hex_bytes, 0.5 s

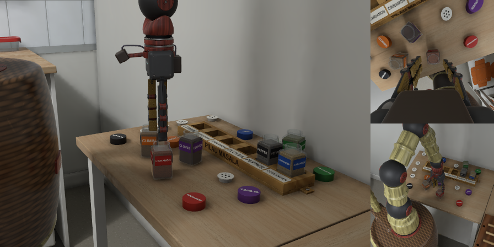R -54 296 884, 1 100 1, 19 0 -98, 62. Base. Camera 416, 0 31 95, 100 -1 0

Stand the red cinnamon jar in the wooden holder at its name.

80181E9F17FB7F5801B1A800800800
